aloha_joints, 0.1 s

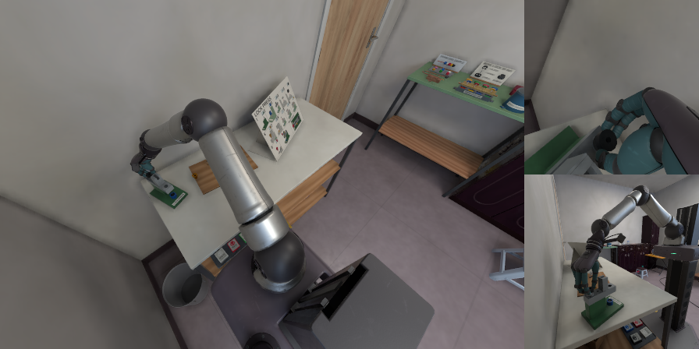R joints 5 58 23 70 5 24 -42, 709 161 131, 0 0 -100, 77 64 0, 21, tips 16 28 124, 24 65 125, 6 64 125, -10 41 61, -21 40 55. Torso joints 727. Base. Camera 0 106 804, 46 -39 -80, -65 -76 0
[0.091, 1.006, 0.401, 1.214, 0.094, 0.427, -0.728, 0.22, 0.016, 0.028, 0.124, 0.024, 0.065, 0.125, 0.006, 0.064, 0.125, -0.010, 0.041, 0.061, -0.021, 0.040, 0.055, 0.727, 0.000, 0.000, 0.000]

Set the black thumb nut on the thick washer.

[0.094, 1.011, 0.403, 1.214, 0.093, 0.422, -0.732, 0.07, 0.016, 0.032, 0.123, 0.023, 0.061, 0.124, 0.006, 0.062, 0.124, -0.010, 0.041, 0.061, -0.021, 0.040, 0.054, 0.727, 0.000, 0.000, 0.000]
